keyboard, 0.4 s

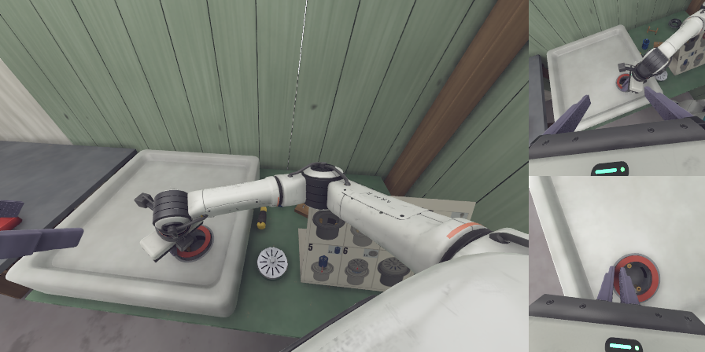R -258 505 242, -34 93 16, 58 7 81, 12. L -325 216 141, 20 81 55, 94 1 -34, 128. Base. Head -25 42. Camera 621, 0 67 74, 100 0 0

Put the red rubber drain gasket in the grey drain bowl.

R> f16 x4
